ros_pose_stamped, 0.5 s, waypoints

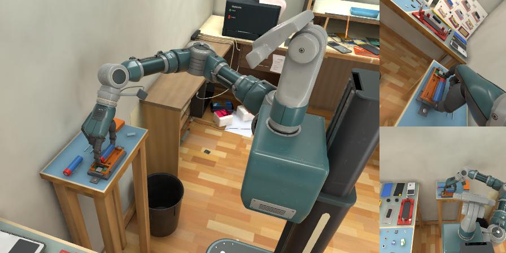R 525 36 40, 0 2 -100, 3 100 2, 43, tips 15 8 124, 15 88 126, 7 45 63, -10 42 56, -22 41 51. Base. Camera 112 597 661, 21 -76 -62, -95 -31 5
pose: {position: {x: 0.5246, y: 0.0356, z: 0.0396}, orientation: {x: -0.014, y: -1.000, z: -0.009, w: 0.000}}
gripper: {position: 0.0431}
thumb: {thumb_x: 0.0150, thumb_y: 0.0082, thumb_z: 0.1244}
index: {index_x: 0.0149, index_y: 0.0876, index_z: 0.1256}
middle: {middle_x: 0.0065, middle_y: 0.0450, middle_z: 0.0630}
ring: {ring_x: -0.0100, ring_y: 0.0423, ring_z: 0.0561}
little: {little_x: -0.0219, little_y: 0.0415, little_z: 0.0507}
base: {forward: 0.0000, left: 0.0000, turn_left: 0.000}

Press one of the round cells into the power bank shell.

pose: {position: {x: 0.5237, y: 0.0357, z: 0.0140}, orientation: {x: -0.014, y: -1.000, z: -0.009, w: 0.000}}
gripper: {position: 0.0274}
thumb: {thumb_x: 0.0178, thumb_y: 0.0434, thumb_z: 0.1174}
index: {index_x: 0.0182, index_y: 0.0521, index_z: 0.1195}
middle: {middle_x: 0.0065, middle_y: 0.0451, middle_z: 0.0630}
ring: {ring_x: -0.0100, ring_y: 0.0432, ring_z: 0.0561}
little: {little_x: -0.0218, little_y: 0.0415, little_z: 0.0516}
base: {forward: -0.0002, left: 0.0001, turn_left: 0.000}
